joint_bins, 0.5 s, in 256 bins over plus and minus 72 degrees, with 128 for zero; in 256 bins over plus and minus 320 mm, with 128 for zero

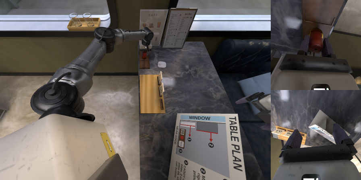R joints 89 27 -72 90 76 -102 63, 599 -122 1080, 23 -2 -97, -7 -100 0, 94. L joints 75 54 -92 53 92 -73 -122, 589 553 813, 0 -1 -100, -86 51 0, 39. Torso joints 289. Base. Camera 191 51 1415, 21 35 -91, 86 -51 0

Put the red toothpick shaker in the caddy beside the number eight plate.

128 128 128 128 128 128 128 255 128 128 128 128 128 128 128 132 128 128 128 128
